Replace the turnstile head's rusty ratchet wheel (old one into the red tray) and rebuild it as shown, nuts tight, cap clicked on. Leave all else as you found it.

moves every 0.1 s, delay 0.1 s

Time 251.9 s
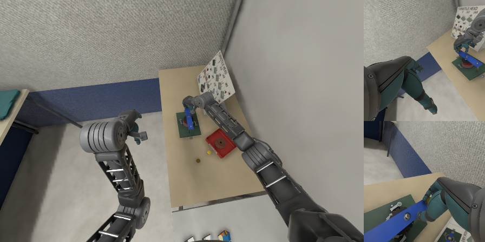C563 R511679366500600500435500576022t515520624i516569625m507543574r490540566e578626274 L454618302499600500516500401096t515512623i521394624m504394625r487393622e456644228 E491563

R508500514i498506501
R512500513i498506500
R515500509
R515501501i499498499
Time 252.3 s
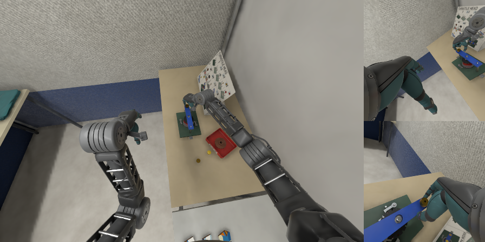C563 R514679371500600500435500576027t515520624i515580626m507543574r490540566e576623277 L454618303499600500516500401096t515512623i521394624m504394625r487393622e456644228 E491563

R514501496i499496499
R512501491i500495499
R511501487i501492500
R502501478i502490500
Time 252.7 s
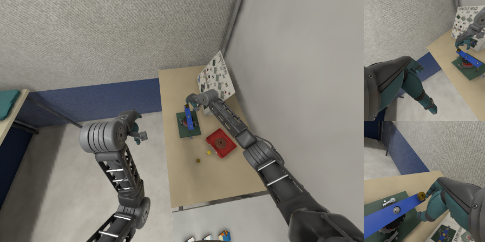C563 R518679370500600500435500576028t515520624i513582625m507543574r490540566e579624275 L454618302499600500516500401096t515512623i521394624m504394625r487393622e456644228 E491563

R489502471i502489500
R477502481i502491499
R476501503i501498500
R486498519i500502500
